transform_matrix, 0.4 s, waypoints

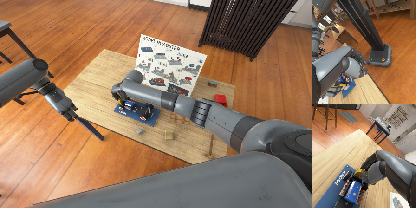R 603 91 80, 0 2 -100, 56 83 2, 7, tips 17 35 123, 25 59 125, 6 59 124, -14 43 56. L 490 313 173, 0 0 -100, 76 64 0, 11, tips 17 -41 123, 25 -68 125, 6 -68 125, -14 -43 56. Base. Head -13 58. Camera 118 -15 736, 52 -12 -85, -22 -98 0
right matrix: -0.827 0.562 0.003 0.603 0.561 0.827 0.023 0.091 0.010 0.021 -1.000 0.080; gripper: 0.007; thumb: 0.017 0.035 0.123; index: 0.025 0.059 0.125; middle: 0.006 0.059 0.124; ring: -0.014 0.043 0.056
left matrix: -0.644 0.765 -0.002 0.490 0.765 0.644 0.003 0.313 0.003 0.001 -1.000 0.173; gripper: 0.011; thumb: 0.017 -0.041 0.123; index: 0.025 -0.068 0.125; middle: 0.006 -0.068 0.125; ring: -0.014 -0.043 0.056
base: 0.000 0.000 0.000
head: -0.219 1.007

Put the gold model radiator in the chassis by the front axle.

right matrix: -0.827 0.562 0.002 0.603 0.562 0.827 0.023 0.091 0.011 0.020 -1.000 0.079; gripper: 0.011; thumb: 0.017 0.033 0.124; index: 0.025 0.062 0.125; middle: 0.006 0.061 0.125; ring: -0.013 0.043 0.056
left matrix: -0.644 0.765 -0.002 0.490 0.765 0.644 0.003 0.313 0.004 0.001 -1.000 0.173; index: 0.026 -0.067 0.125; ring: -0.013 -0.042 0.056
head: -0.216 1.006
